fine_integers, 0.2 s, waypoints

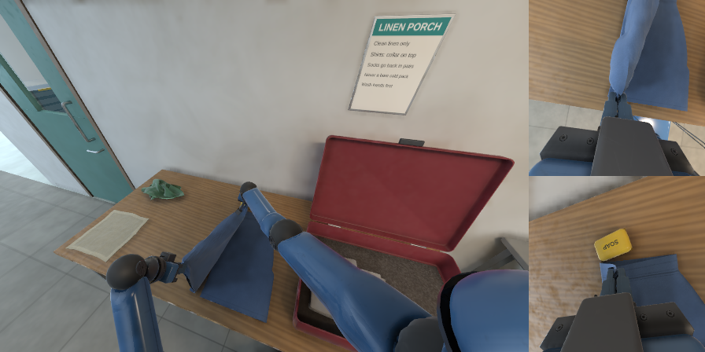R 798 -70 111, 47 0 -88, -43 -87 -23, 7. L 458 210 202, 40 -23 -89, -49 -87 1, 7. Base. Head -12 38. Camera 115 -18 836, 77 -16 -61, -21 -98 0
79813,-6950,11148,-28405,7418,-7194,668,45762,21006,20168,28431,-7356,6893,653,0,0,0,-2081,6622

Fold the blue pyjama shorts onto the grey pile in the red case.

79832,-6974,11144,-28403,7425,-7215,768,45742,21006,20192,28428,-7357,6900,454,4,-1,0,-2065,6622
